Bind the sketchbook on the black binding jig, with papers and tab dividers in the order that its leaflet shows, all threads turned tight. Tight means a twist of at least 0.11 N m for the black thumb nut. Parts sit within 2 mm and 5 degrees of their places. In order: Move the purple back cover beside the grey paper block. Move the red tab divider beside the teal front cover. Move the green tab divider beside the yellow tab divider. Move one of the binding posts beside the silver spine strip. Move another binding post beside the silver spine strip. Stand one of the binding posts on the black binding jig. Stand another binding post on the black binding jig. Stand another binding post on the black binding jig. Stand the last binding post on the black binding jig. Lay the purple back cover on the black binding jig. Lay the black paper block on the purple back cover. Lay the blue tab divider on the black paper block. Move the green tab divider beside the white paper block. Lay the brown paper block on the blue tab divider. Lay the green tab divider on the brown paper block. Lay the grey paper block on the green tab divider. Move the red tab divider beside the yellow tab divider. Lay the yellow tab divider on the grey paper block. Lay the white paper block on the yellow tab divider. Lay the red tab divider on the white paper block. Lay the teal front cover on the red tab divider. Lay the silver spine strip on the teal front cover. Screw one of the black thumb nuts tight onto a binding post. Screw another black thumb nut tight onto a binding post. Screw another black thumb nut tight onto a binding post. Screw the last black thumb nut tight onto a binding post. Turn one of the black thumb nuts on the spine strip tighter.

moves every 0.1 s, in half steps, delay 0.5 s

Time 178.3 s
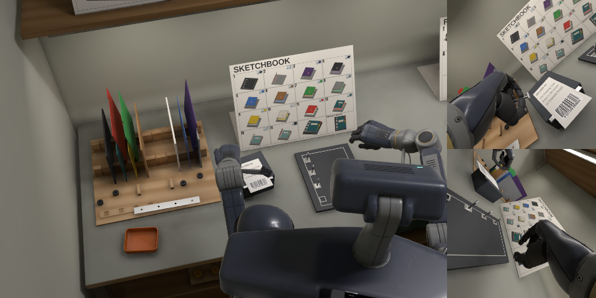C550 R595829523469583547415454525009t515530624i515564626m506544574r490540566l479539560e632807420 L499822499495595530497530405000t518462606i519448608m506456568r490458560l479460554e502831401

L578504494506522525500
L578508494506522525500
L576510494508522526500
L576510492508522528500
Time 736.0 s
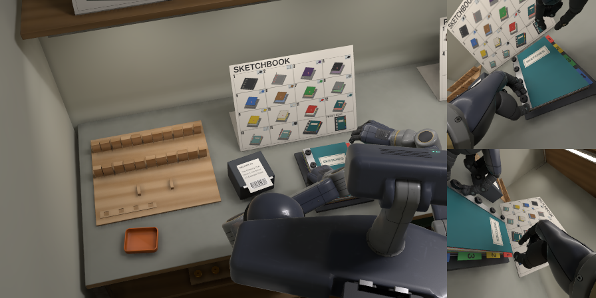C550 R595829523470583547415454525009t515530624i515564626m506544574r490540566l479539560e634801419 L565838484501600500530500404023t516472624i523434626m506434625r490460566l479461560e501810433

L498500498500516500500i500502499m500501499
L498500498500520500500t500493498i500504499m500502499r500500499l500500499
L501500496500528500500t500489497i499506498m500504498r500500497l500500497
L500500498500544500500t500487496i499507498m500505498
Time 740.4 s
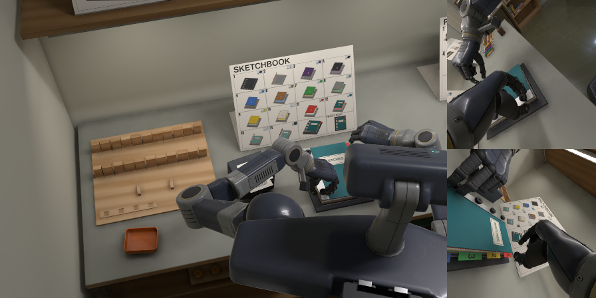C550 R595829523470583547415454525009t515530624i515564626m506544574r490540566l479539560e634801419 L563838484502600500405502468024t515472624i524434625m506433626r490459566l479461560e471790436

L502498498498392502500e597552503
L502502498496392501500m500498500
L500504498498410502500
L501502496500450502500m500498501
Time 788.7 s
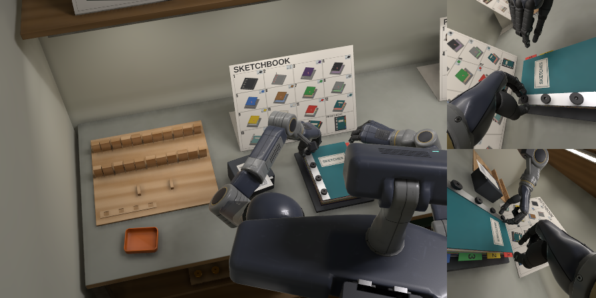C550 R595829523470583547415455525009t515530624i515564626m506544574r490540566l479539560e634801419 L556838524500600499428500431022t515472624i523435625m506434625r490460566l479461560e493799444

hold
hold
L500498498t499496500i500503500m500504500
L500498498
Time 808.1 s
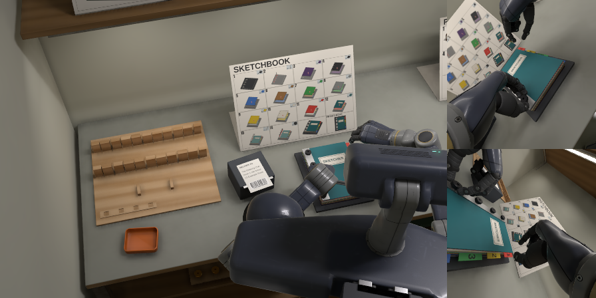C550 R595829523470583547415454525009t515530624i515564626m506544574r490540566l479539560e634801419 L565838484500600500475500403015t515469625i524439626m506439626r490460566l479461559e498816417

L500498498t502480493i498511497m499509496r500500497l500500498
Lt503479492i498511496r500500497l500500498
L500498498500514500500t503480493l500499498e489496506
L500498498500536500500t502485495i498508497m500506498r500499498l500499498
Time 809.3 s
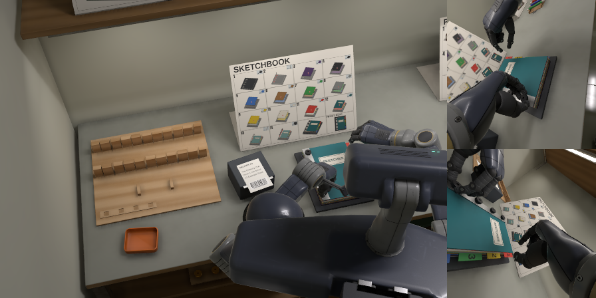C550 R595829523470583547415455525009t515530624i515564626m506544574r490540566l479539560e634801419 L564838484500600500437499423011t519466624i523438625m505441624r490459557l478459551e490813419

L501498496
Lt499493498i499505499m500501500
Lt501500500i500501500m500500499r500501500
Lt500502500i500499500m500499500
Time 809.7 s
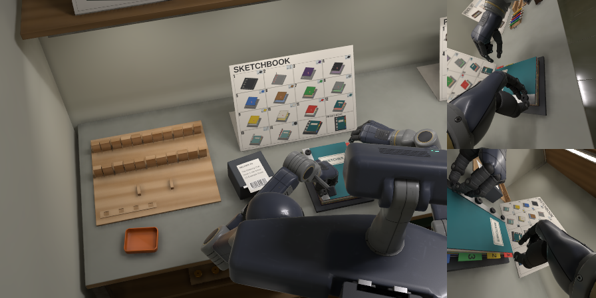C550 R595829523470583547415455525009t515530624i515564626m506544574r490540566l479539560e634801419 L564838485500600500423500436011t517466624i524438626m506442624r490458556l478458551e487811422

Lt500503500i500498500m500497500
Lt499503500i500497500m500496500
Lt500502500
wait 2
Lt500501500r500501502l500501501
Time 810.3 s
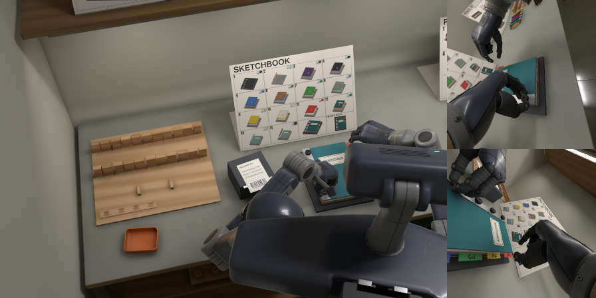C550 R595829523470583547415455525009t515530624i515564626m506544574r490540566l479539560e634801419 L564838485500600500423500436015t517468624i524436626m506440624r490458556l478458551e487811422

Lt499501500m500499500r500501504l501503503
Lt499502500m500498501l501502505
Li499500499r500501506
Lt499501500
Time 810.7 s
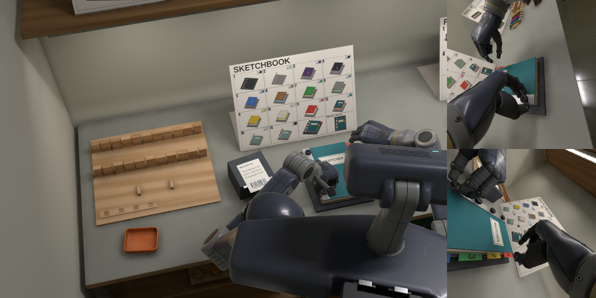C550 R595829523470583547415454525009t515530624i515564626m506544574r490540566l479539560e634801419 L564838484500600500423500437020t517470624i524434626m506437624r490458556l478458551e487811422

Lr500500504l500500502
Lr500500502l500500502
Lr500500502
Ll500500502
L500500498500496500500t500498500m500501500
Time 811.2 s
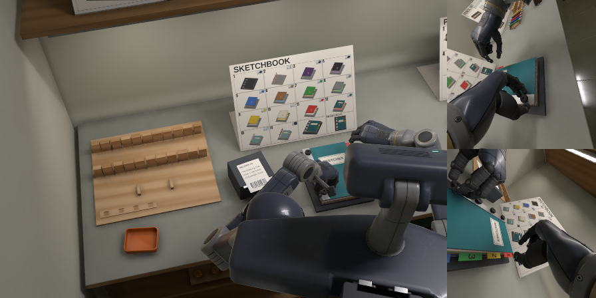C550 R595829523470583547415454525009t515530624i515564626m506544574r490540566l479539560e634801419 L564838484500600500423500437023t516472624i524434625m506435625r490460562l479461556e487811422

L500500498500492500500t500494499i500502500m500503499r500499498l501500499
L501498496500474500500t500499500i501500500m500501500r500500501l501500501
L501496496500444500500t500502500m500499500r500500501
L503498496500426500500l500500501e543524485
L502500498502420502500
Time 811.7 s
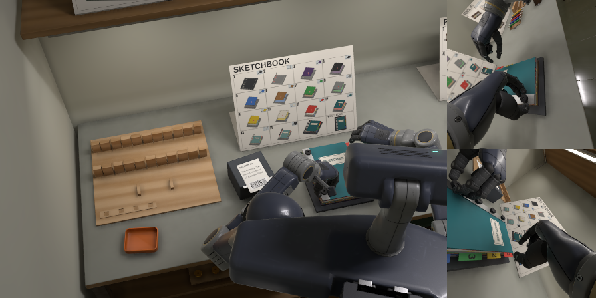C550 R595829523470583547415454525009t515530624i515564626m506544574r490540566l479539560e634801419 L564838485500600500423500436023t515472624i523434625m506435625r490460566l478461559e487811422

L500500498502438502500i499500500
L500498498502470500500
hold
hold
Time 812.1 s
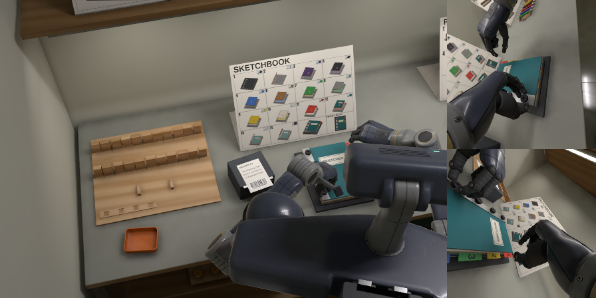C550 R595829523470583547415455525009t515530624i515564626m506544574r490540566l479539560e634801419 L564838484501600499445500416021t515471624i524434625m506436625r490460566l479461560e493815418

Lt500497500i500503500m500503500
Li500504500m500504500
Lt500497500m500504500
Lt500497500i500504500m500504500
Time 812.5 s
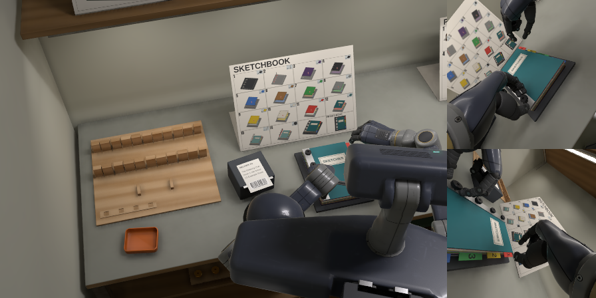C550 R595829523470583547415454525009t515530624i515564626m506544574r490540566l479539560e634801419 L565838484500600500478500402022t515472624i523434625m506435625r490460566l479461559e498817417

Li500504500
Lt500497499i500501499m500502499
Lt501485495i499506498m500507497r500500498l500500498
Lt503474489i498512495m500512494r500500497
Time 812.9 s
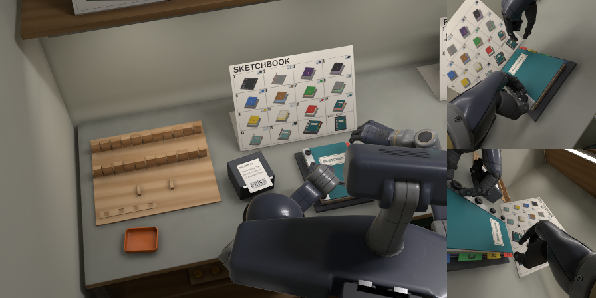C550 R595829523470583547415454525009t515530624i515564626m506544574r490540566l479539560e634801419 L565838484500600500478500402017t515470624i523437625m506438625r490460566l479461559e498817418

Lt503471488i498514495m499514493l501500497
Li498515494m499514493r500500497
Lr500500497l501499497
Lt502480493i497512496m500508497r500500497
Lt502483494i497511497m500506498r500500497l500500498
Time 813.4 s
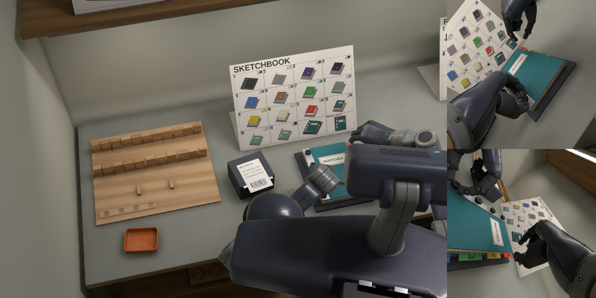C550 R595829523470583547415454525009t515530624i515564626m506544574r490540566l479539560e634801419 L565838484500600500478500402013t515467623i524439625m506440625r490460565l479461558e498817418

L500498498500502500500t501484495i498510497m500505498r500500497l500500498
L500500498500518500500t501486495i498510497l500500498
L500500498500536500500t501487496i498509497r500499498l500499498
L498500498500542500500t501488496m501504498e471488505
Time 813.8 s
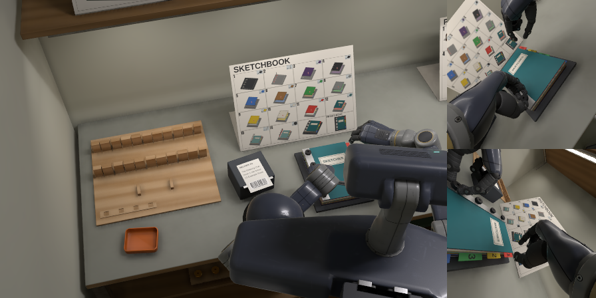C550 R595829523470583547415454525009t515530624i515564626m506544574r490540566l479539560e634801419 L564838484500600500478500402010t516465623i525439625m505443624r490460561l479460555e498817417

L498500498500542500500t500488496r500499499l500499499
L500500498498544500500t498487496r499499499l500499499
L500500498498544500500
L501500496500544500500t496483494i499512496m500504498r500499499
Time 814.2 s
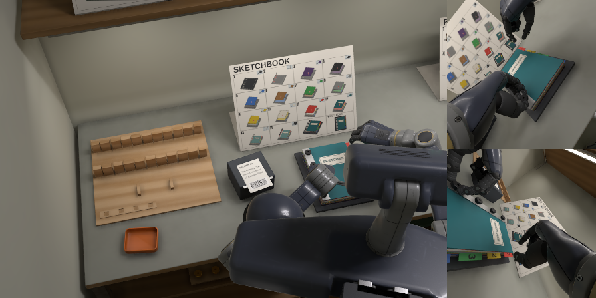C550 R595829523470583547415454525009t515530624i515564626m506544574r490540566l479539560e634801419 L565838484500600500469500405011t516466624i524438625m505442624r490460558l479460553e496816417

L501498496500540498500t498480492i499514495m500504498r500499499
L501498496500526498500t499484494i499513496m500502500
Lt499482493i498514495m500502499r500499499
L503498496t499480492i497515494m500503499
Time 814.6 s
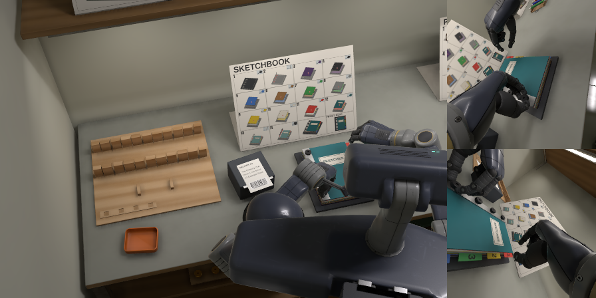C550 R595829523470583547415454525009t515530624i515564626m506544574r490540566l479539560e634801419 L564838485500600500440499420011t519466624i523438626m506443624r490459557l478459551e490813420

Lt499481493
Li497516494
hold
Lt498481493i497516495
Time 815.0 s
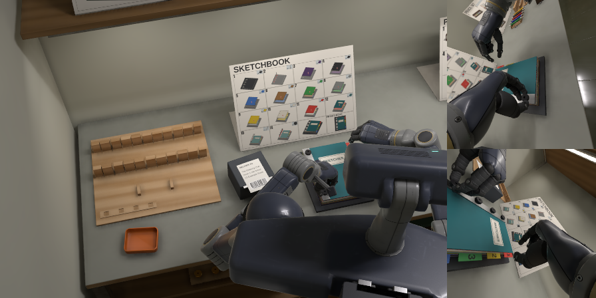C550 R595829523470583547415455525009t515530624i515564626m506544574r490540566l479539560e634801419 L564838485500600500423500437009t517465623i525437626m506445623r490458556l478459551e486811422

Lm500502500
Lt498482493
Lt499486495i498513496m500501500
Lt502495499i500505499
Lt504502501i500499500m500499500
Lt503503501i500498500m500497500
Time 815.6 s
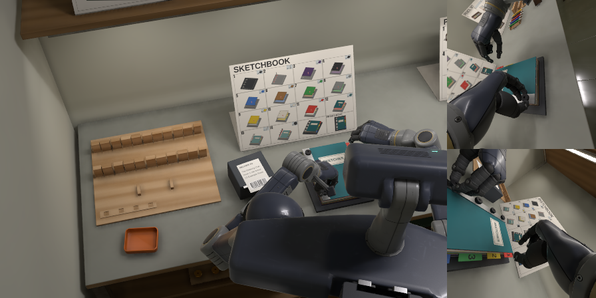C550 R595829523470583547415455525009t515530624i515564626m506544574r490540566l479539560e634801419 L564838485501600500423500437009t516465624i524437626m506445623r490457556l478459551e486811422

Lt502504500i500497500m500496500
Lt501504500i500496500m500495500
hold
Li500500499m500497500
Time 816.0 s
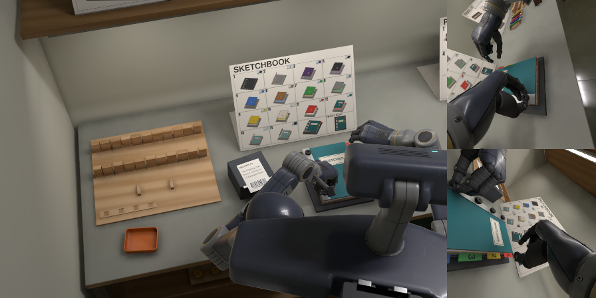C550 R595829523470583547415455525009t515530624i515564626m506544574r490540566l479539560e634801419 L564838485501600500423500437010t514466624i524436626m506445624r490457556l478459551e486811422

hold
Li500501500
hold
hold
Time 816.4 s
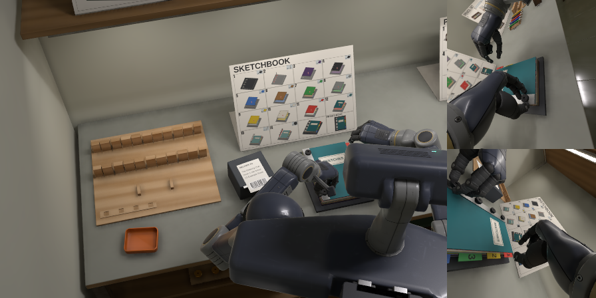C550 R595829523470583547415455525009t515530624i515564626m506544574r490540566l479539560e634801419 L564838484501600500422500437019t516470624i524432626m506440624r490457556l478459551e486811422

Lm501501500
hold
hold
hold
Lm500502500
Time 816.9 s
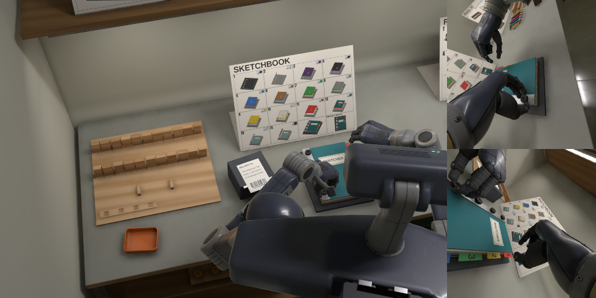C550 R595829523470583547415454525009t515530624i515564626m506544574r490540566l479539560e634801419 L564838484500600500423500437020t516471624i524433626m506439624r490457556l478459551e486811422

L500494498m499501499
L500484498
L500474500500496500500
L499472506500486500500m500498500r500500501l500500501
L496476515500476500500t500501500m500496502r500500503l500500503
L495486519500470502500m500495502r500503505l500501503
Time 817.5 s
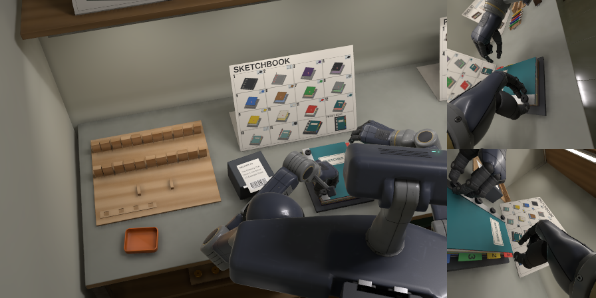C550 R595829523470583547415454525009t515530624i515564626m506544574r490540566l479539560e634801419 L564838485500600500423500437020t516471624i524433626m506439624r490457556l478459551e486811422

L497494522500468500500t499502500r500502506l501502506
L497498522500468500500r500501503l500501503e512498512
L495498521500466500500m501498500r500500502l500500503e512496516
L495498521502466500500r500500502l500500502
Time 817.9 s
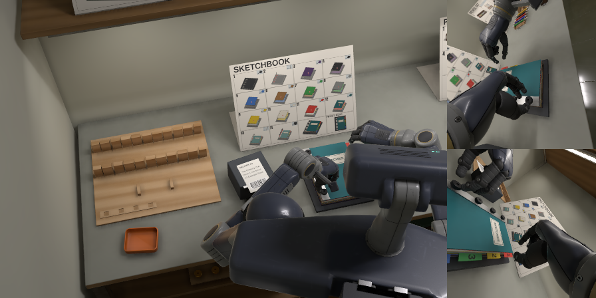C550 R595829523470583547415454525009t515530624i515564626m506544574r490540566l479539560e634801419 L564833486501600500429500429020t516471624i524433626m506438624r490458557l478459552e487810425

L497498522502468500500
L497498522500468500500r500500502
L495502519500472502500r500500502l501500501
L496512512500482502500
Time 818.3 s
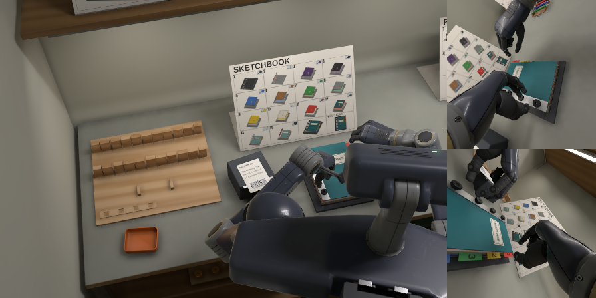C550 R595829523470583547415454525009t515530624i515564626m506544574r490540566l479539560e634801419 L563832492500600499449500414024t515473624i524433626m506435625r490460562l478460557e490810427

L499514504502492500500l500501501
L500508498
L499502496500500500500
hold
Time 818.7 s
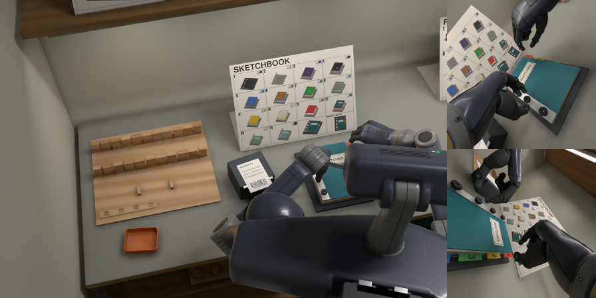C550 R595829523470583547415455525009t515530624i515564626m506544574r490540566l479539560e634801419 L562832497500600499471499404025t515473624i524433626m507433625r490460565l478460559e494809430

hold
L502506498
L502514498
L500516498
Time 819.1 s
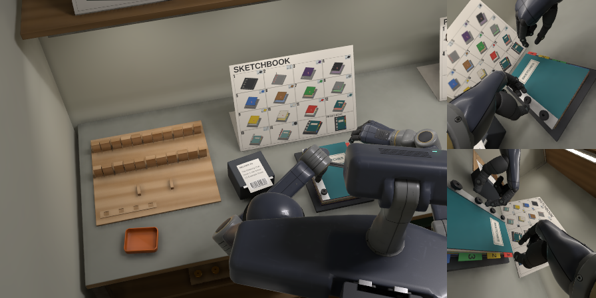C550 R595829523470583547415454525009t515530624i515564626m506544574r490540566l479539560e634801419 L562834497500600500474500403025t515473624i524433626m507433625r490460566l478461560e494810429

L500514500
L500510498
hold
hold
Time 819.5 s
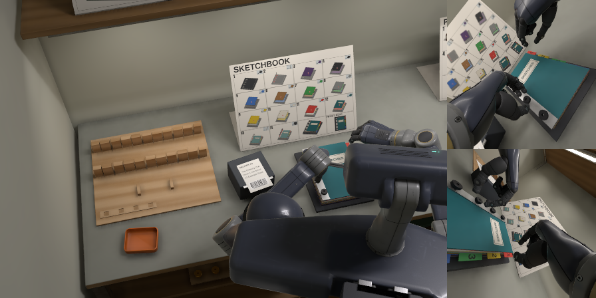C550 R595829523470583547415454525009t515530624i515564626m506544574r490540566l479539560e634801419 L562836497500600500474500403025t515473624i524433626m507433625r490460566l478461560e495811429

Lt500497500i500506499m500503500
Lt500496500m500504500
Li500506499m500504500
Lt500497500i500504500m500504500
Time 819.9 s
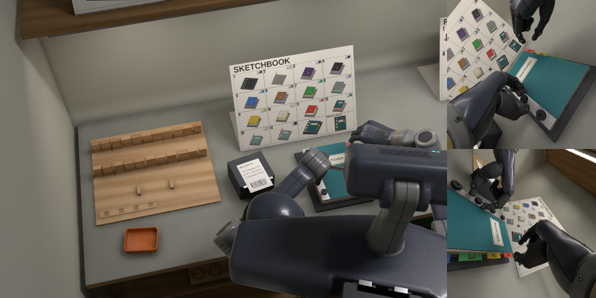C550 R595829523470583547415454525009t515530624i515564626m506544574r490540566l479539560e634801419 L562838498500600500474500403024t515473624i524433626m507433625r490460566l478461560e495811427

Lt500497500m500504500
Lt500501500i499500500m500501500
Lt501489497i498505498m499504498r500500499l501500499
Lt502478492i498510496m499509495r500500497l501500497
Lt503470487i498515494m499513493
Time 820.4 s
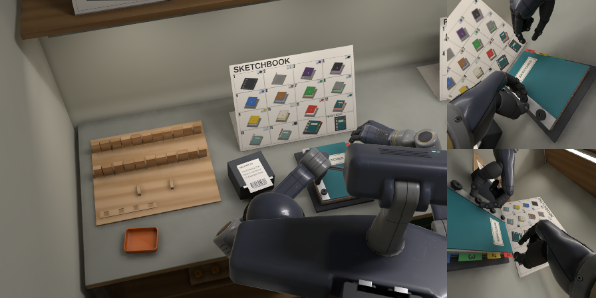C550 R595829523470583547415454525009t515530624i515564626m506544574r490540566l479539560e634801419 L562838498500600500474500403016t515469624i524439625m507437625r490460566l478461560e495811427

Lm499513494r500500497
Lt503472488i497515494m499514494r500500497l501499497
hold
Lr500500497
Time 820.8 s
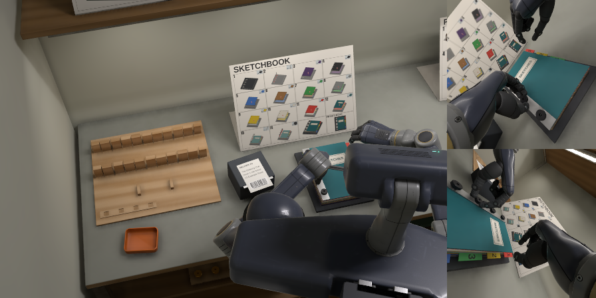C550 R595829523470583547415454525009t515530624i515564626m506544574r490540566l479539560e634801419 L562838498500600500474500403013t515467624i523440625m506439624r490460564l479461559e495811427

Lt502474489i497514495m500512494r500500497l500500498
Lt502476490i498513495m500511495l500500498
L498498500500508500500t502478491m500510495r499499498l500500498
L498498500500526500500t501478492i498512496m500510496l500499498e481490505
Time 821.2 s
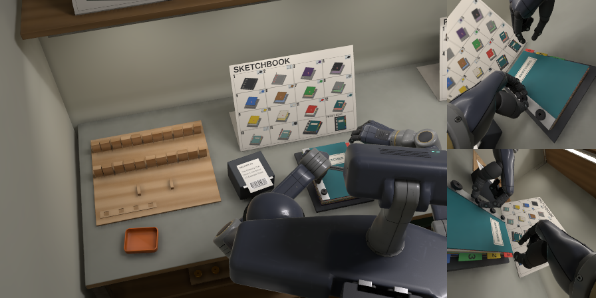C550 R595829523470583547415454525009t515530624i515564626m506544574r490540566l479539560e634801419 L562838497500600500474500403011t515466623i524441625m505440624r491460560l479460555e495811427

L498498500500538500500t501479492i498511496
L498498498500540500500t501480492m500509496r500499499l500499499
L500498498500540500500t500480493r500499499l500499499
L500498498500542500500t499482493m501508496
L498498498500542498500t498483494i498510496m501506497r500499499
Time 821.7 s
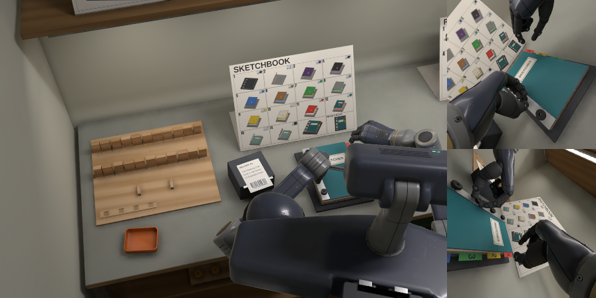C550 R595829523470583547415454525009t515530624i515564626m506544574r490540566l479539560e634801419 L562838498500600499469500405011t515466624i524441625m505440624r490460558l479460552e493811427

L500498498500542498500t497481493i498512496m501507497r500498499e477478519
L500498498500532500500
Lt495480492m500508497
hold
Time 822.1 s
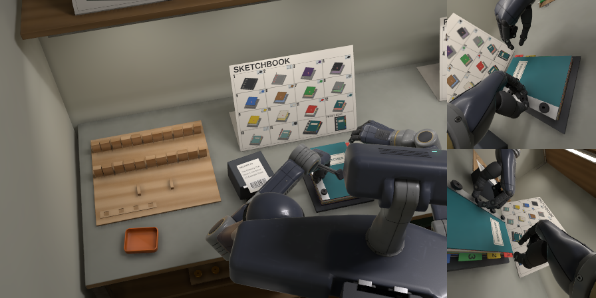C550 R595829523470583547415454525009t515530624i515564626m506544574r490540566l479539560e634801419 L562838498500600499442499419010t517466624i524440625m505441624r490458557l478459551e488808429

Lt493481493m500507497
hold
Lt493483493i497510496
hold
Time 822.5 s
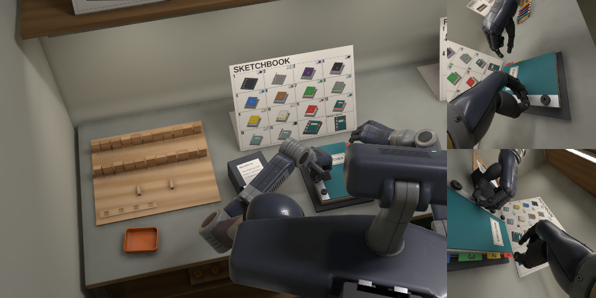C550 R595829523470583547415455525009t515530624i515564626m506544574r490540566l479539560e634801419 L562838498500600499423500436010t519466624i525440625m506441624r490457556l478458551e485805432

Lt492484494m500507497
Lt492483493
Lt492481492i498511496
Lt496489496i499506498m500504498
Lt500499500i500501500m500501500
Lt501501500i500498500m500499500
Lt500503500i500497500m500498500
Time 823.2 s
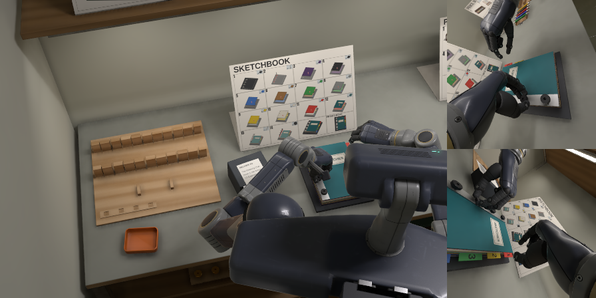C550 R595829523470583547415454525009t515530624i515564626m506544574r490540566l479539560e634801419 L562838498500600499423500436011t518466624i524441625m506440625r490457556l478458551e485805432

L500498498500502500500t499503500i500497500m500496500
hold
hold
Lt498501500i499498500m500498500r500502504l500501503
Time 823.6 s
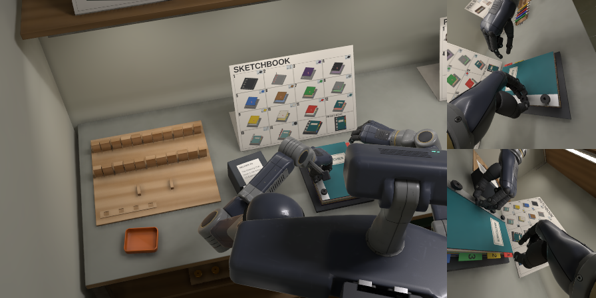C550 R595829523470583547415454525009t515530624i515564626m506544574r490540566l479539560e634801419 L562838498500600500423500436013t519467624i524440625m506440625r490457556l478458551e485805432

hold
Lt497501500r500502507l501502506
Lt498501500r500501504l500501503
Lr500500504
